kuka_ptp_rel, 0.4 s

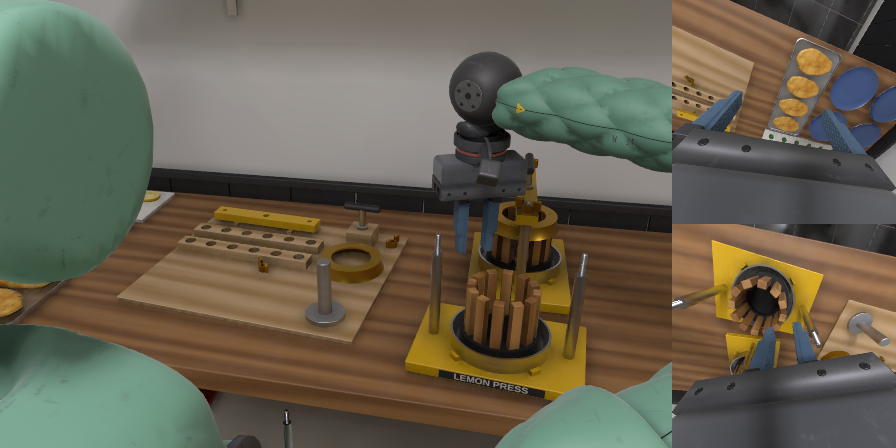R joints 117 63 -103 121 -75 92 -139, 636 -309 179, 0 0 -100, -28 96 0, 25. L joints 117 61 -92 105 108 -107 47, 696 376 317, 0 0 -100, 0 100 0, 110. Torso joints 549. Camera -158 -247 582, 89 14 -43, 14 -99 -2

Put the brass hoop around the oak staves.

R: PTP_REL {A1 -2.90, A2 -8.27, A3 -1.73, A4 -9.19, A5 -1.41, A6 -3.31, A7 5.93}
R: GRIP(30.0)
L: PTP_REL {A1 0.04, A2 0.06, A3 0.03, A4 0.09, A5 0.02, A6 -0.01, A7 0.04}
